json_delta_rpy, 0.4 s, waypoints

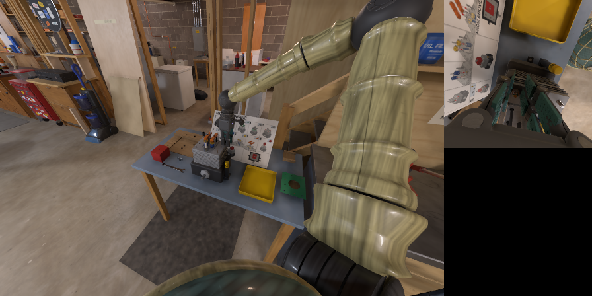R 669 -419 215, 0 0 -100, -56 83 0, 21. Base. Head -32 38. Camera 122 -47 684, 67 -42 -62, -53 -85 0

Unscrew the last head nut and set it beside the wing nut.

{"arm": {"position": {"x": -1.5, "y": 12.9, "z": -2.2}, "rotation": {"roll": -0.2, "pitch": 0.2, "yaw": -49.7}}, "head": {"pan": 0.1, "tilt": -0.1}}
